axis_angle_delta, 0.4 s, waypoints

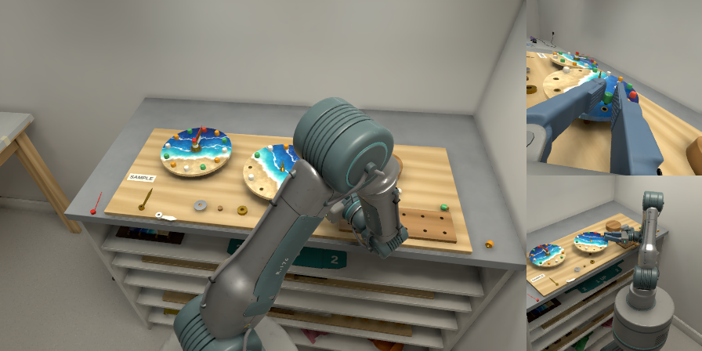R 491 -118 102, 70 71 -3, 71 -70 -1, 14. Base. Camera -201 -171 789, 68 19 -71, 21 -98 -5

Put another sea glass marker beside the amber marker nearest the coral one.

position: 0.0 0.1 -0.3; rotation: -0.88 -0.16 0.44 0.5; gripper: 1.1
base: 0.0 0.0 0.0
